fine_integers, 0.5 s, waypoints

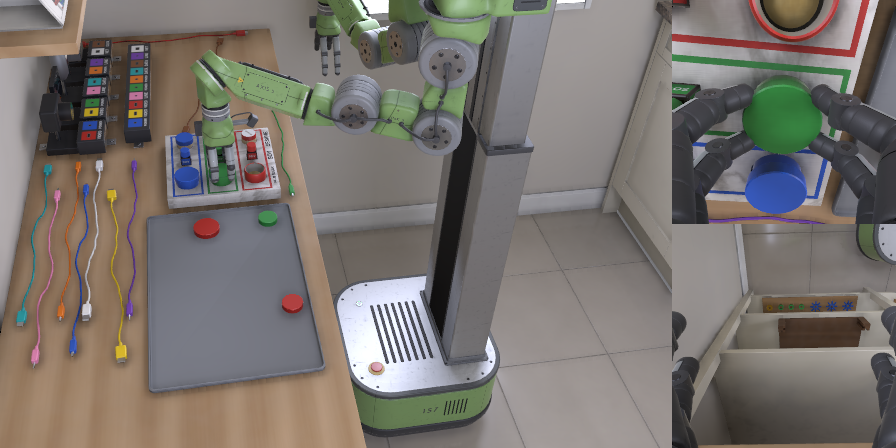R 187 -543 -4, 0 0 -100, 0 100 0, 126, tips 18 -74 147, 18 74 147, -18 74 147, -18 -74 147. L 532 38 59, 0 0 -100, -7 100 0, 36, tips 19 25 146, 18 -27 146, -18 -28 146, -18 26 146. Base. Camera 551 1483 1157, -15 -74 -66, -98 17 3
18741,-54287,-430,-4,-31403,-22,12610,1842,-7385,14667,1842,7366,14673,-1842,7366,14673,-1842,-7366,14673,53209,3751,5909,1095,-31393,-53,3596,1938,2450,14592,1842,-2745,14615,-1842,-2824,14613,-1842,2605,14573,0,0,0

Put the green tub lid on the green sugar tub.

18634,-54285,-403,-4,-31400,-4,12610,1842,-7381,14668,1842,7362,14675,-1842,7362,14675,-1842,-7362,14674,53106,3736,3927,1091,-31389,-53,2131,1854,39,13569,1842,742,13078,-1842,642,13134,-1842,-698,13170,0,5,0
